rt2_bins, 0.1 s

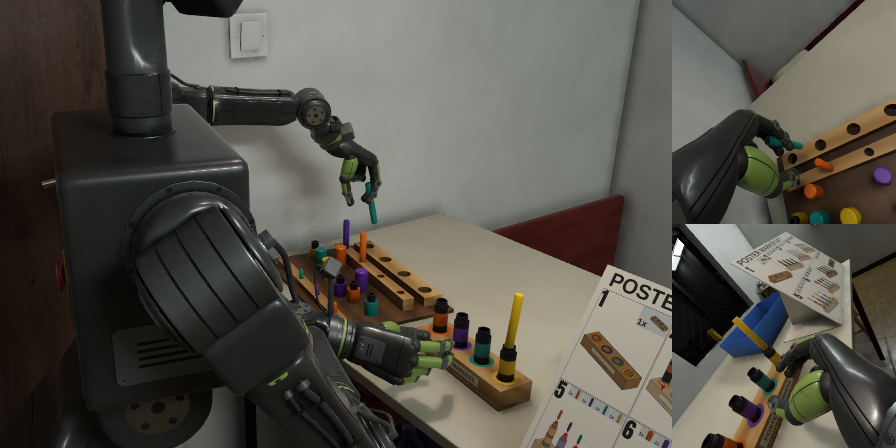R 441 87 846, 92 26 -28, 27 -96 -1, 32, tips 15 23 124, 23 70 126, 6 71 126, -10 40 66, -21 39 60. L 505 534 927, 1 0 -100, -99 -17 -1, 23, tips 15 -27 124, 24 -65 125, 5 -67 126, -10 -40 66, -22 -40 60. Base. Camera -63 -747 1405, 35 87 -36, 93 -37 2

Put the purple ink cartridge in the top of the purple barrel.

0 128 128 128 128 128 128 169 128 128 128 128 128 128 128 128 128 128 128 128 128 128 128 127 141 119 128 128 128 200 128 128 128 128 127 128 129 129 127 128 128 128 128 128 128 128 128 128
